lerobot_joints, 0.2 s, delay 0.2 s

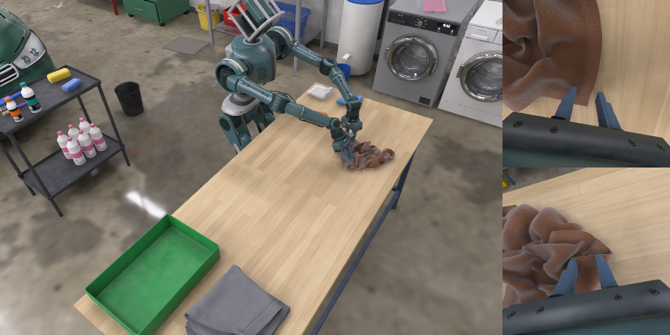R joints 86 6 -124 54 -107 41 -112, 679 -77 43, 56 0 -83, 0 -100 0, 32. L joints 75 10 -92 47 80 -73 -68, 602 94 27, 6 -1 -100, -95 29 -6, 34. Torso joints 414. Base. Camera 1149 -1467 1350, -45 56 -69, 80 59 -4
{"right_j1.pos": 86.4, "right_j2.pos": 6.2, "right_j3.pos": -124.0, "right_j4.pos": 53.7, "right_j5.pos": -107.1, "right_j6.pos": 40.6, "right_j7.pos": -112.5, "right_grip.pos": 29, "left_j1.pos": 74.7, "left_j2.pos": 9.8, "left_j3.pos": -91.6, "left_j4.pos": 46.9, "left_j5.pos": 79.9, "left_j6.pos": -73.4, "left_j7.pos": -68.1, "left_grip.pos": 31, "t1.pos": 413.6, "forward.pos": 0.0, "left.pos": 0.0, "turn_left.pos": 0.0}

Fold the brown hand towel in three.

{"right_j1.pos": 84.7, "right_j2.pos": 5.4, "right_j3.pos": -123.8, "right_j4.pos": 51.2, "right_j5.pos": -106.5, "right_j6.pos": 40.0, "right_j7.pos": -114.0, "right_grip.pos": 29, "left_j1.pos": 74.0, "left_j2.pos": 9.1, "left_j3.pos": -91.5, "left_j4.pos": 45.4, "left_j5.pos": 79.7, "left_j6.pos": -72.7, "left_j7.pos": -68.8, "left_grip.pos": 31, "t1.pos": 413.6, "forward.pos": -0.1, "left.pos": 0.2, "turn_left.pos": 0.0}
